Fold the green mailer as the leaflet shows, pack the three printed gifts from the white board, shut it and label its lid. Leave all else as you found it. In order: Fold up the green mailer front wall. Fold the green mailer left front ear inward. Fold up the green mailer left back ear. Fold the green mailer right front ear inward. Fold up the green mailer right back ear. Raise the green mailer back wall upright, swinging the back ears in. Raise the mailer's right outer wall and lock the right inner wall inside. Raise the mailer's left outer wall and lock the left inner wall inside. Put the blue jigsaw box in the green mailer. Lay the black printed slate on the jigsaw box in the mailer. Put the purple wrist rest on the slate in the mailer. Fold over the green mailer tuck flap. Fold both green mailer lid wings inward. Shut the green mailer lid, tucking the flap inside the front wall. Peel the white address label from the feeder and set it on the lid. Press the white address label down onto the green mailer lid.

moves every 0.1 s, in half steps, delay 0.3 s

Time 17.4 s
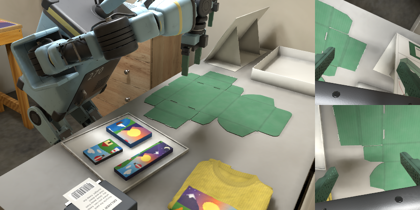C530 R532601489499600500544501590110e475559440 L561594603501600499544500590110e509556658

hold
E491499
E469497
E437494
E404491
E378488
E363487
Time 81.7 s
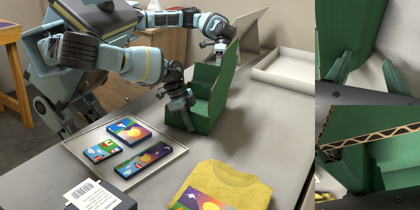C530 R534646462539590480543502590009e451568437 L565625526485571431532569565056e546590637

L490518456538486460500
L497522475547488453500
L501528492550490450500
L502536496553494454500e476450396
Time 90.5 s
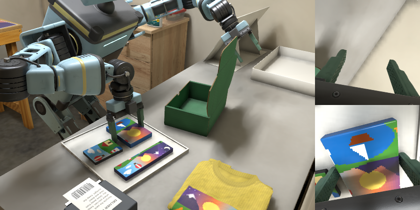C530 R479646455510599490571500570104e408582422 L597600531556568453571431486072e542563631

hold
R500500500502500499497
hold
R500502500500500500497
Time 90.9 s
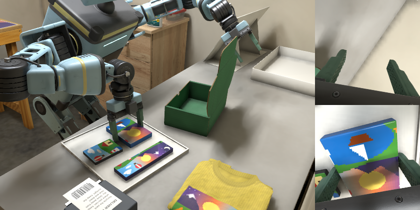C530 R479646455510599490571501570098e408582422 L597600531556568453571431486072e542563631

hold
hold
hold
R500488500
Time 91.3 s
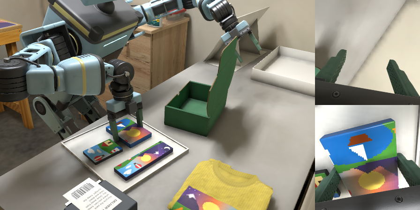C530 R479646455510599490571500570094e407582422 L597600531556568453571431486072e542563631

R500468500
R501436502
R508412504500498500500
R533414515500488500500e532458506
R559430526500480500500e560452510
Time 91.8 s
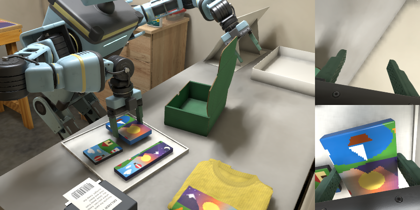C530 R479642455510599490571500570094e407582422 L597600531556568453571431486072e542563631

R579454536498474501500e583458515
R591472542500472500500e595468522
R595484544500474500500e596476526
R593490546500478500500e595484532
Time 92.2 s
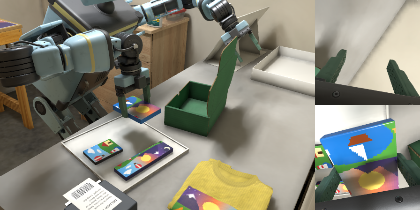C530 R489624459511599491563500577094e414573424 L597600531556568453571431486072e542563631

R591496550500484500500e593484538
R589500554500488500500
R588502555
R589506556500498497500
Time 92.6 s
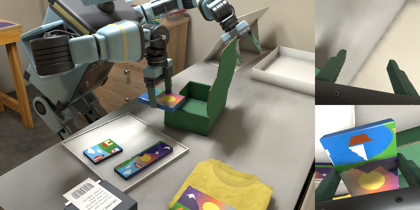C530 R509621469512599493548500588094e435568430 L597600531556568453571431486072e542563631

R587506558
R583506555e573500563
R564506547500500500500e558500554
R542504534e540502540
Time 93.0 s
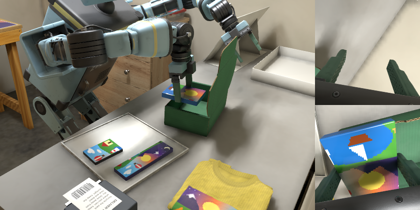C530 R529622481512599494544500590094e455567441 L597600531556568453571431486072e542563631

R520502517
R505502504
hold
hold
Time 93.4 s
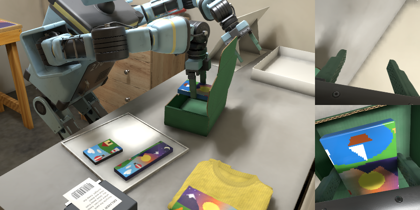C530 R542623491512599494544500590094e469567452 L597600531556568453571432486072e542563631

R500542500
R500584500
R502598499e507544492
R503588498e506540495
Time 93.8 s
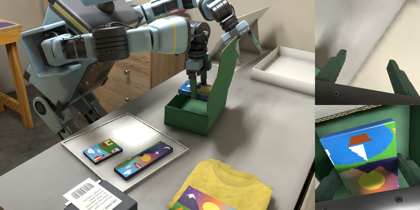C530 R542624491513599494544500590094e469567453 L597600531556568453571431486072e542563631

R503562498e506530498
R506536498500500500512e506520501
R506516498e504508502
hold
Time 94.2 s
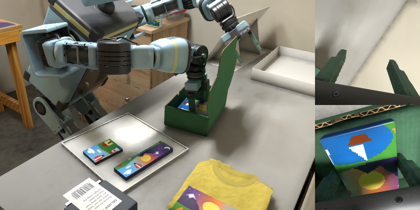C530 R542643490512599494544500590094e471576452 L597600531556568453571432486072e542563631

hold
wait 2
R500472500
R499440498
R500424500
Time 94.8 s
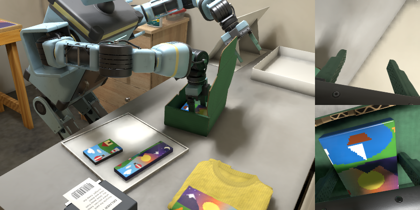C530 R543647490512599494544500590106e472579452 L597600531556568453571431486072e542563631

R500428500e494464505
R500428500e492460506
R492432496500498500484
R463454473500494500500
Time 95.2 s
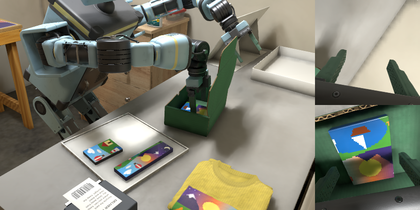C530 R543637490512599494544500590106e471574452 L597600531556568453571431486072e542563631

R431482447500488500500
R417492435500484500500e418498429
R414494434500484500500e411498434
R415494439500482500500e409502440
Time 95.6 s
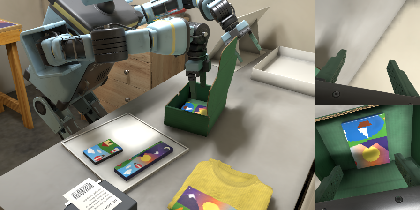C530 R539623488512599494542500591090e467567450 L597600532556568453571431486072e542562631

R415494439500480500500
R414496434498476501500
R416496433498472501500
R415498436498466501500
